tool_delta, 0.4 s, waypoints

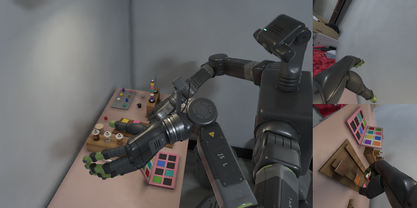R 8 779 885, -55 79 29, -46 1 -89, 23, tips 15 20 124, 15 74 125, 6 43 74, -10 40 66, -21 39 59. L -104 407 400, -93 25 27, 28 -1 96, 96, tips 15 12 123, 21 -106 124, 4 -106 125, -13 -107 122, -28 -104 102. Base. Camera 824, 2 60 80, 100 -3 0

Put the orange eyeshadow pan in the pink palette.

R514500518500500500500t500500500i500500500m500500500r500500500l500500499 L500500500500500500500 B500500500
